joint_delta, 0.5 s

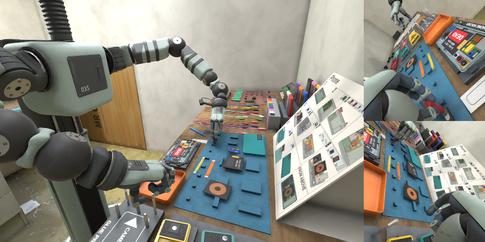R joints 139 56 3 120 -7 -2 -87, 461 -244 92, 15 14 -98, 69 69 21, 29, tips 13 11 91, 13 67 91, 6 37 62, -8 34 55. L joints 104 35 34 78 -4 -43 -104, 530 161 39, 0 -16 -99, -5 99 -16, 4, tips 13 -32 104, 20 -49 105, 6 -49 106, -9 -35 48. Torso joints 719. Base. Camera 614 -508 381, -29 88 -38, 95 29 -6

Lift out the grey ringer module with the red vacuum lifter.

R499499501499500500501501t500499500i500500500m500500500r500500500 L291580678353329327530496t500488497i499506498m499508496r500499499 B500500500
